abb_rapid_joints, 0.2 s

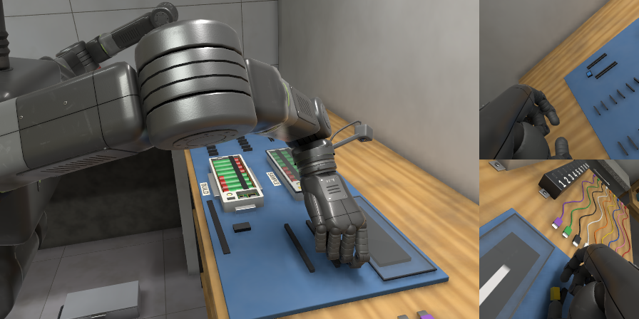R joints 120 24 -126 86 -93 94 -39, 566 -236 16, 0 0 -100, 9 -100 0, 16, tips 17 25 107, 17 68 108, 6 43 74, -10 41 66, -21 39 60. L joints 146 90 -113 108 87 -76 17, 459 458 163, 0 0 -100, -100 4 0, 8, tips 17 -30 106, 18 -64 108, 7 -43 74, -9 -40 66, -22 -39 59. Torso joints 170. Base. Camera 330 -665 407, 17 90 -41, 98 -21 -5
T_ROB_R: MoveAbsJ [120.0,23.9,-125.6,86.2,-92.9,93.9,-38.8], vmax, fine, tool0;
T_ROB_R: g_MoveTo 15.6;
T_ROB_R: Set_thumb [17.0,25.1,106.6];
T_ROB_R: Set_index [17.0,68.4,107.9];
T_ROB_R: Set_middle [6.3,43.1,74.2];
T_ROB_R: Set_ring [-9.6,40.6,65.7];
T_ROB_R: Set_little [-21.0,39.0,59.7];
T_ROB_L: MoveAbsJ [146.1,89.5,-113.3,107.8,86.8,-75.8,16.7], vmax, fine, tool0;
T_ROB_L: g_MoveTo 8.0;
T_ROB_L: Set_thumb [17.5,-30.4,106.3];
T_ROB_L: Set_index [17.7,-63.6,107.7];
T_ROB_L: Set_middle [6.7,-43.3,74.0];
T_ROB_L: Set_ring [-9.5,-40.2,66.0];
T_ROB_L: Set_little [-21.7,-39.0,59.2];
Set_torso [170.4];
Set_base [0.0,0.0,0.0];

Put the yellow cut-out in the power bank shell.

T_ROB_R: MoveAbsJ [119.4,23.9,-125.8,86.1,-93.4,93.4,-38.5], vmax, fine, tool0;
T_ROB_R: g_MoveTo 16.2;
T_ROB_R: Set_thumb [17.0,24.9,106.9];
T_ROB_R: Set_index [17.4,67.9,107.7];
T_ROB_R: Set_middle [6.3,43.3,73.5];
T_ROB_R: Set_ring [-9.7,40.7,65.5];
T_ROB_R: Set_little [-21.1,39.5,59.4];
T_ROB_L: MoveAbsJ [146.1,89.6,-113.3,107.8,86.8,-75.9,16.7], vmax, fine, tool0;
T_ROB_L: g_MoveTo 7.9;
T_ROB_L: Set_thumb [17.5,-30.2,106.4];
T_ROB_L: Set_index [17.9,-62.6,107.5];
T_ROB_L: Set_middle [6.7,-43.5,73.4];
T_ROB_L: Set_ring [-9.5,-40.2,66.2];
T_ROB_L: Set_little [-21.5,-39.3,58.5];
